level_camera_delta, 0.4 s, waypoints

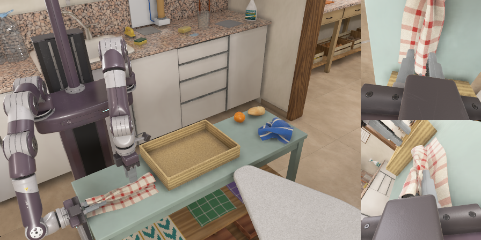R -324 819 743, 85 5 53, 39 61 -69, 9. L -217 756 800, 0 100 1, -53 -1 85, 24. Base. Camera 844, -3 55 84, 100 5 0

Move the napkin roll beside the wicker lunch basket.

R505500492575504547497 L490501490500500500500 B500500500
